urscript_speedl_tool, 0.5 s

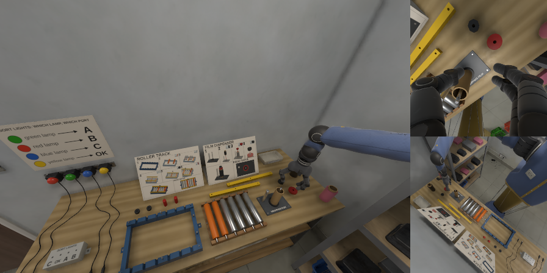R 520 719 514, 0 100 2, 87 1 -50, 61, tips 0 -42 176, 15 41 178, -15 41 178. Base. Camera 882, 0 58 81, 100 1 0

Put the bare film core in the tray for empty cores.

speedl(in_tool([-0.126, -0.083, -0.039, -0.01, 0.01, 0.19]), a=5)
rq_move(153)
set_thumb([0.000, 0.000, 0.000])
set_index([0.000, 0.000, 0.000])
set_middle([0.000, 0.000, 0.000])
set_base([0.000, 0.000, 0.000])
